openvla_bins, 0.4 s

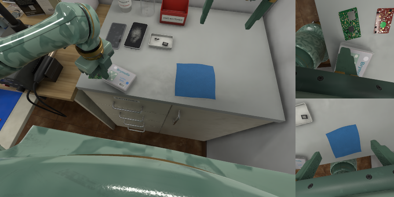R 210 -209 366, 0 39 92, 98 16 -7, 110. L -155 -85 495, -1 39 92, 49 -80 34, 0. Camera 460, 0 -39 -92

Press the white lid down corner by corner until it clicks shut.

128 128 128 128 128 128 255 128 126 124 128 128 128 0
